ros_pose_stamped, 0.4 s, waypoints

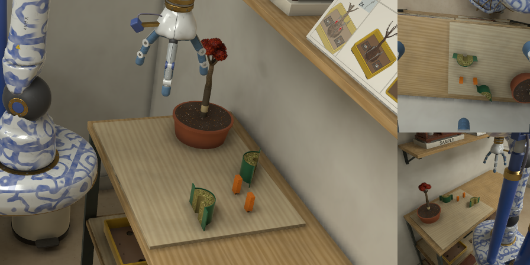R 389 -72 442, 0 0 -100, 0 100 0, 142, tips 0 -82 147, 71 41 147, -71 41 147. Base. Camera 440 -1360 1071, 2 86 -51, 99 6 14
pose: {position: {x: 0.3887, y: -0.0720, z: 0.4421}, orientation: {x: 0.000, y: 1.000, z: 0.000, w: 0.000}}
gripper: {position: 0.1421}
thumb: {thumb_x: 0.0000, thumb_y: -0.0818, thumb_z: 0.1467}
index: {index_x: 0.0707, index_y: 0.0408, index_z: 0.1467}
middle: {middle_x: -0.0707, middle_y: 0.0408, middle_z: 0.1467}
base: {forward: 0.0000, left: 0.0000, turn_left: 0.000}

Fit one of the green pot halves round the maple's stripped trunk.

pose: {position: {x: 0.3935, y: -0.0692, z: 0.4324}, orientation: {x: 0.073, y: 0.997, z: -0.003, w: -0.008}}
gripper: {position: 0.1258}
thumb: {thumb_x: 0.0000, thumb_y: -0.0701, thumb_z: 0.1468}
index: {index_x: 0.0605, index_y: 0.0349, index_z: 0.1469}
middle: {middle_x: -0.0605, middle_y: 0.0349, middle_z: 0.1469}
base: {forward: 0.0002, left: 0.0000, turn_left: 0.000}
